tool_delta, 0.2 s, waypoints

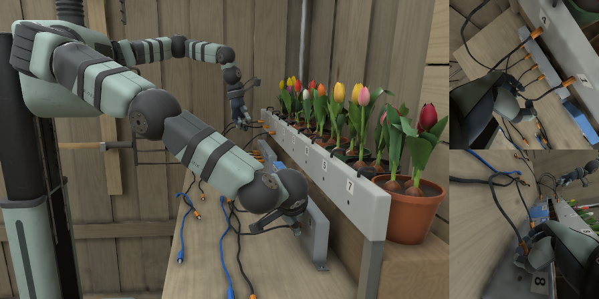R 158 354 633, 40 90 19, -12 -15 98, 5, tips 16 26 90, 15 50 92, 5 38 52, -9 36 47. L 85 215 1119, 34 65 -68, 13 -75 -65, 12, tips 14 -22 90, 14 -57 91, 6 -37 63, -8 -34 55. Base. Camera 1198, 0 26 97, 100 1 0

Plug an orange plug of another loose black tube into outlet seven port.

R508501495500500500507t500495500i499506499m500500502r500499502 L500500500500500500501t500500500i500499500m500500500r500500500 B500500500
